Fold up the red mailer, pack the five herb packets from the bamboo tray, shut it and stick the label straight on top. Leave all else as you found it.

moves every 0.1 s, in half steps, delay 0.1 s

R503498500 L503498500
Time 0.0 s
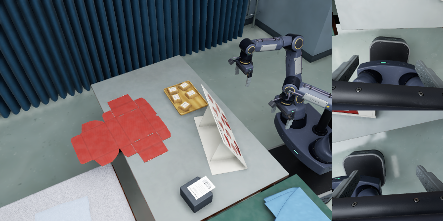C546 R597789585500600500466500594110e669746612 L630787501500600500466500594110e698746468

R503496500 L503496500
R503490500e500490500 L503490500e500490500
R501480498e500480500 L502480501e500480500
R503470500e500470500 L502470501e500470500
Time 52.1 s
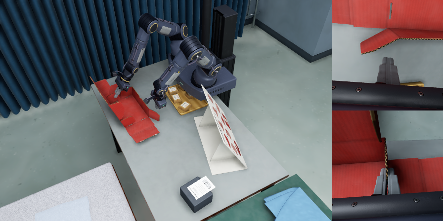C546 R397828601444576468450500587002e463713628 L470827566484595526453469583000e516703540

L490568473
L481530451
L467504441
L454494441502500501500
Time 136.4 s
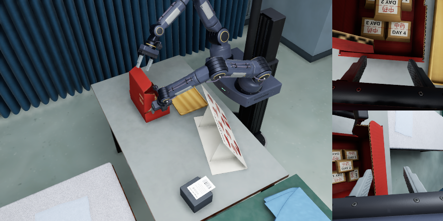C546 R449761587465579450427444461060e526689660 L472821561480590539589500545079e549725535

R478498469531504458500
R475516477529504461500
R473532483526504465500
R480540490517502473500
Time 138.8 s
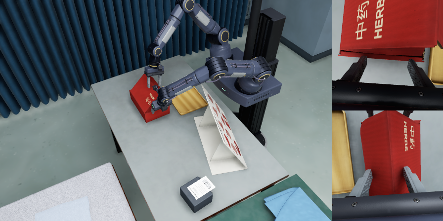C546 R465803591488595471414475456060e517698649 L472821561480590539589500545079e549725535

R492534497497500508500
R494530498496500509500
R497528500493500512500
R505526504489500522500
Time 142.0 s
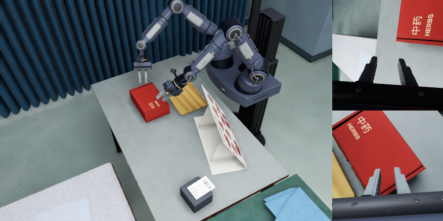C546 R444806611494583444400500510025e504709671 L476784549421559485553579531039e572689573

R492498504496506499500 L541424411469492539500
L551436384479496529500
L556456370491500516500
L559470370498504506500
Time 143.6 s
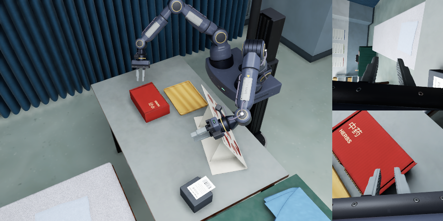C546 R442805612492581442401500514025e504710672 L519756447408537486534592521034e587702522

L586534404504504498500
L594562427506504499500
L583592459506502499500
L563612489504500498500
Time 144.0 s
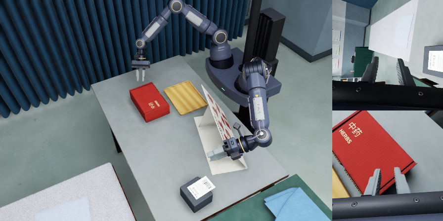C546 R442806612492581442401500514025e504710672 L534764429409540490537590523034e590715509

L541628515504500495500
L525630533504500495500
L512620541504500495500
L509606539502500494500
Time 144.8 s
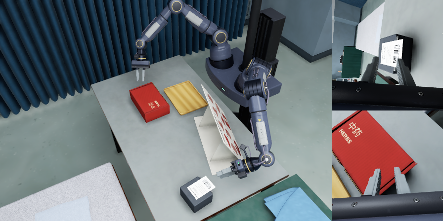C546 R442806612492581442401500514025e504710672 L545808435411545493541587527034e589732500

L500498503
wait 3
L502496501
hold
L502496501
hold
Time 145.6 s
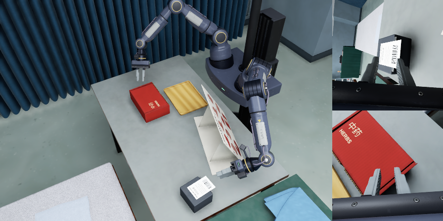C546 R442806612492581442401500514025e504710672 L545808435411545493542587527034e589732500

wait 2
L490528500496500505500
L477556498493500510500
R500500500 L465556497493500510500
L459530495495500506500
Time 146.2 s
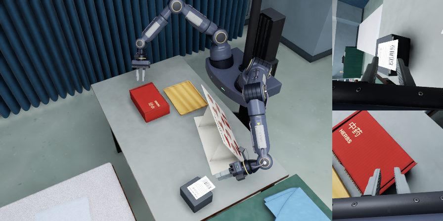C546 R442806612492581442401500514025e503710672 L542815435409541492538589525034e588740497

L462514497
L473506500
L487498500
hold
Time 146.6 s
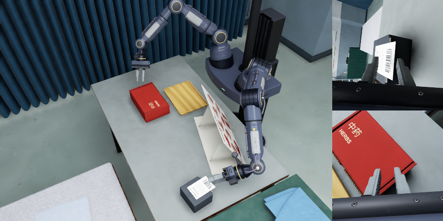C546 R442806611492581442401500514025e503710672 L535818434408539491536590523034e587743497

hold
L502498501499500502466
hold
hold
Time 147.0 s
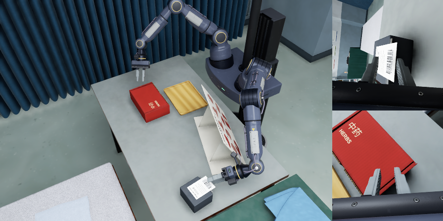C546 R442806612492581442401500514025e503710672 L535818434408538491536591523026e586743497

hold
L500498503
hold
hold
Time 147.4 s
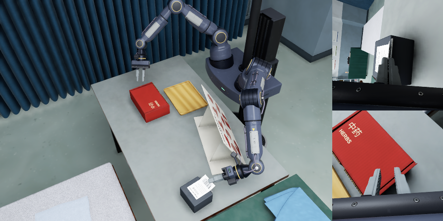C546 R442806612492581442401500514025e503710672 L534818434408538491535591523000e587743497

L502502504501500498500
hold
hold
L505448504
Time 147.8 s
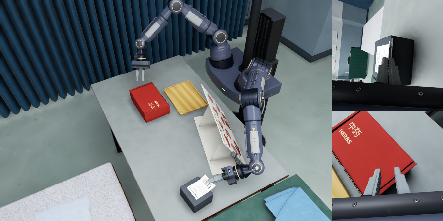C546 R442806612492581442401500514025e503710672 L534818434408538491535591523000e586743497

L506394502
L503362492
L495366484
L491374471500500500500
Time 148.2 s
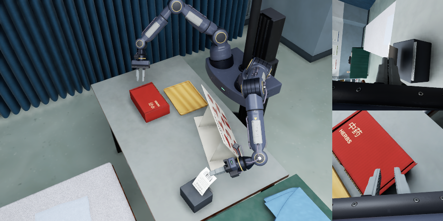C546 R442806612492581442401500514025e503710672 L534794432408539491536591523000e588727502

L489374467499500502500
L475376487
L458388516499502502500
L440418555499504502500
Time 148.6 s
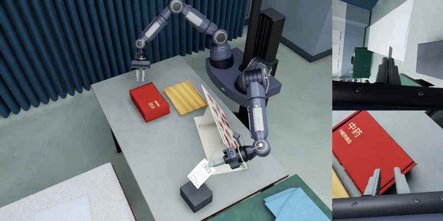C546 R442806611492581442401500514025e503710672 L529768429408538491535591522000e588717508

L427454585500504500500e469436562
L422476602
L422482609500504500500
L431488610501504498500
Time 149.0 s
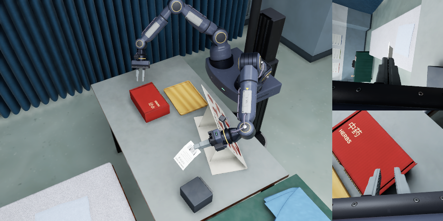C546 R442806612492581442401500514025e503710672 L515762446408538493535591522000e584707518

L431494616
L437498618500502500500
L445502618498504499500
L448504621
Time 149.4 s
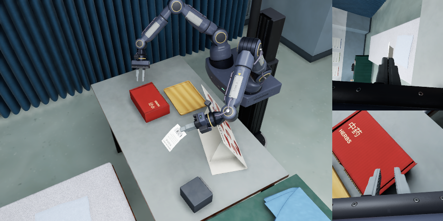C546 R442806612492581442401500514025e503710672 L500761474408538495537591521000e585694534

L447504622
L448506621500502500500e498480543
L447506622e492484544
L448506621501504498500e490488540
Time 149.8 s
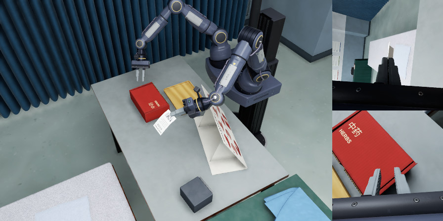C546 R442806612492581442401500514025e503710672 L489763500408539496537591520000e586688543

L450504622e486490539
L451506620e478492543
L450506622500502500500e469496552
L447508622
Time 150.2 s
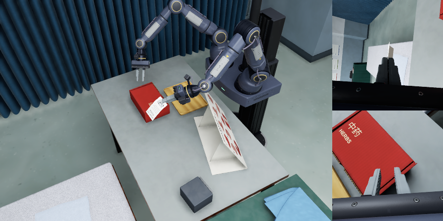C546 R442806612492581442401500514025e503710672 L480764523408539498538590520000e584686550

L449506619500502500500
L448506621
L450508617500502503500
L452520621
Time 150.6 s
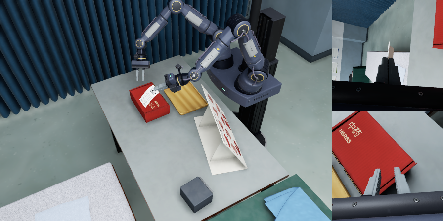C546 R442806612492581442401500514025e503710672 L468766552408539499538590520000e574687570

L458534613500502500500
L466554609
L472570601
L480584595
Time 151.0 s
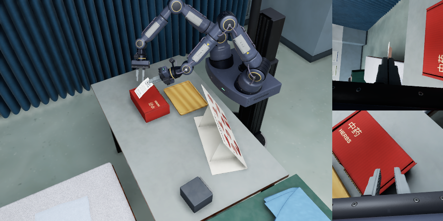C546 R442806612492581442401500514025e503710672 L460777576408539500539590519000e564696592

L488590583
L500596564
L511590543
L513564522e478554543
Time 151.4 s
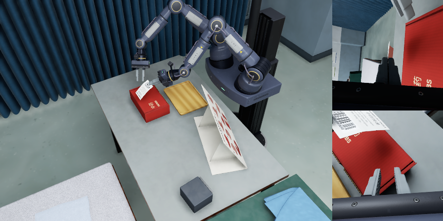C546 R442806612492581442401500514025e504710672 L459795590408539500538590519000e558708606

L510536510e488534526
L505514504e494514508
Le497504500
hold
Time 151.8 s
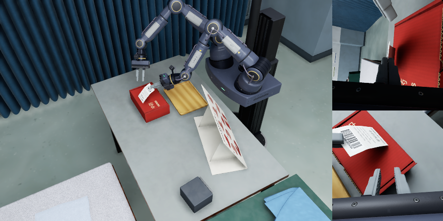C546 R442806612492581442401500514025e504710672 L460802592408539500538590519000e555716612

hold
hold
hold
L504498498
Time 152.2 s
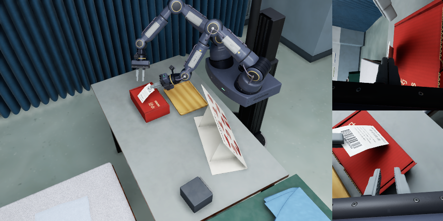C546 R442806612492581442401500514025e504710672 L460802592408539500538590519000e555716612

hold
L504498498
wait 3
R510502470 L506514499499500502500
R516506442 L509528502
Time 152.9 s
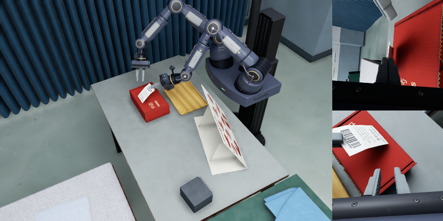C546 R442806612492581442401500514025e503710671 L460802592408539500538590519000e555716613

R519508427 L509534502500500503500
R518506431500502503500 L507530500
R520506430 L508532503
R518508431 L511534506
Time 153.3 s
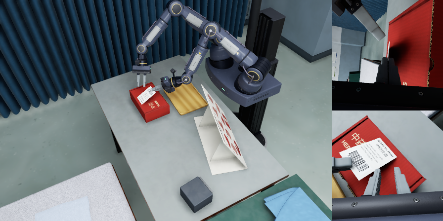C546 R445808597491581442401500514025e502711662 L462810592407538500537591519000e552723615

R518518436 L511532506
R513530445 L512526504
R509538467 L509518502
R505542486 L508512503
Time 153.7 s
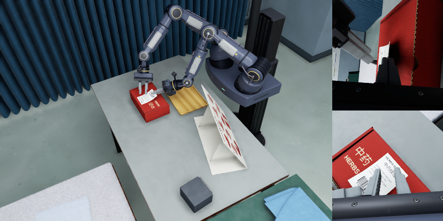C546 R448813584491581442401500514025e500716655 L463816593407538500537591519000e550727617

R503534500 L506506502
R503524500
R503510500e496508492 L503498500
hold
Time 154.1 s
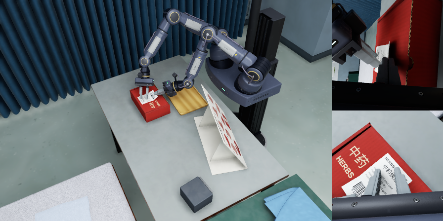C546 R448819584491581442401499514025e498719655 L464818593407538500537591519000e550728617

hold
hold
L503494500500500500514
L503490500
hold
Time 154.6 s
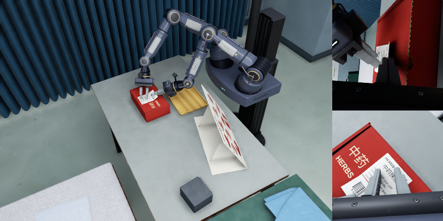C546 R448819584491581442401499514025e498718655 L464818593408538500537591519000e550728617

L504490501
L515492506
L531498515
L542498521
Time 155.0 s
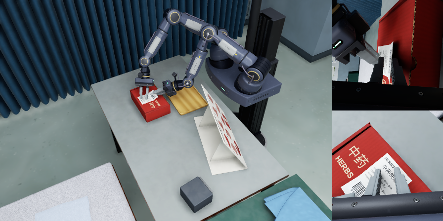C546 R448819584491581442401499514025e498718655 L465817594407538500537591519014e552727619

L542492517
L551466505501496496500
L558436488500492490500
L559424467498482479500
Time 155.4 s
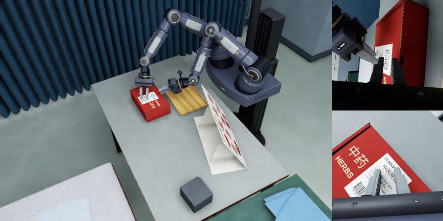C546 R448819584491581442401499514025e498719655 L475812596408540498539590520014e560717621

L555434449499476472500
R503506500 L552440444499474467500
L545450449498476469500
L533464465498482479500
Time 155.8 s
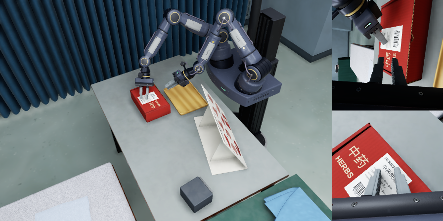C546 R448819584491581442401499514025e498719655 L486798586420557484553581526014e575699616

L520480480498488489500
L509492492499494494500
L502496497
hold
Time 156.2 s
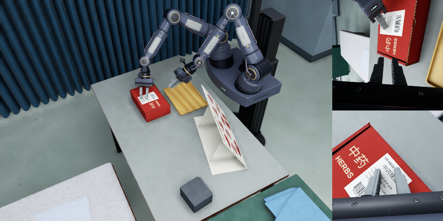C546 R448819584491581442401499514025e498719654 L490795583426563478557577529014e579697616

hold
R512488504
R521470508
R535470516
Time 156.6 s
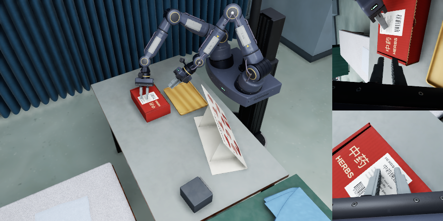C546 R449818584491581442401499514025e500716655 L489795582426564478557577529014e579697616

R546484522
R551498525
R548504523
R534516518
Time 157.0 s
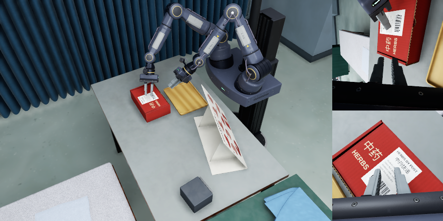C546 R458815588491581442401499515025e503711661 L490795582426563478557577529014e579697616

R520524507
R509526504
R506518499
R503510500
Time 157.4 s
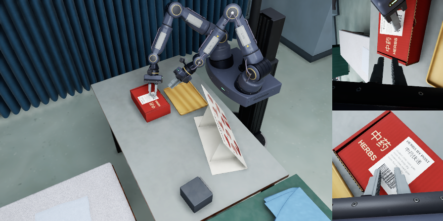C546 R461819590491581442401499515025e501713663 L490795582426563478557577529014e579697616

hold
hold
R503480500 L501500498500500500540
R502450507501500498540 L503500500500500500540
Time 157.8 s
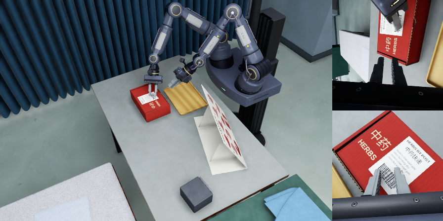C546 R461819590491581442401499515025e501712663 L490795582426563478557577529014e579698616

R494420535500500500540 L504498501500500500540
R489412572500500500540 L504496501502500501540
R484426605500500500540e548454560 L503496500502500501540
R485448618500498500540e539468561 L503498500500500500540
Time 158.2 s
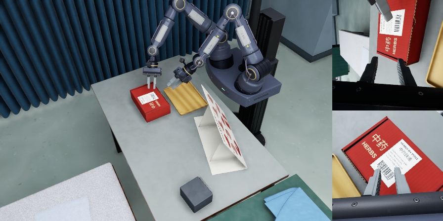C546 R460804601491581442401499515036e511701672 L490795583426563478557577529051e579697616

R482456629500500500540 L501500498500500500540
R486460626501500498540 L503498500500500500539
R489464616501500498540
R488466603500500500528 L503498500
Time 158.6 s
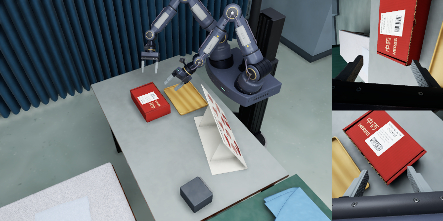C546 R457796624491581442401499515082e518697681 L490795582426564478557577529100e579697616

R492476571
R497486538
R501494516
hold
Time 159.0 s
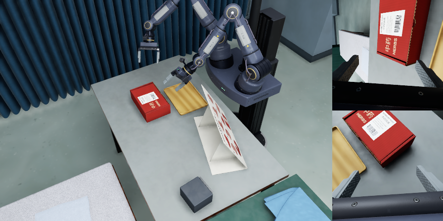C546 R455791641491581442401500515110e522696687 L490795583426564478557577529110e579697616

R503498500
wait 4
R502498497
hold
R504498498
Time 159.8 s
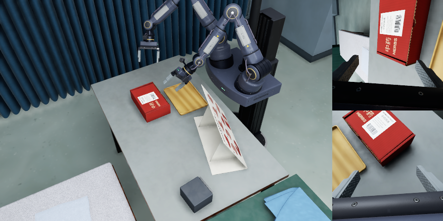C546 R455791641491581442401500515110e522696687 L490795583426564478557577529110e579697616

hold
hold
hold
hold
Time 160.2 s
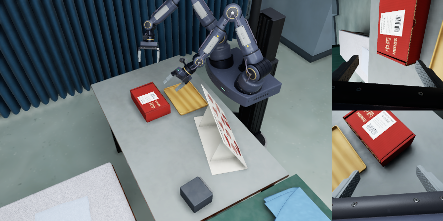C546 R456791641491581442401500515110e522696687 L490795583426564478557577529110e579697616

hold
hold
hold
hold
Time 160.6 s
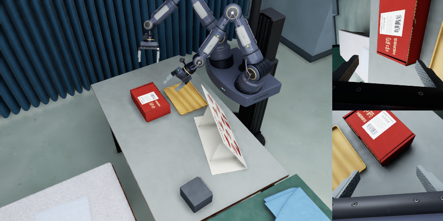C546 R455791641491581442401500515110e522696687 L490795583426564478557577529110e579697616

done
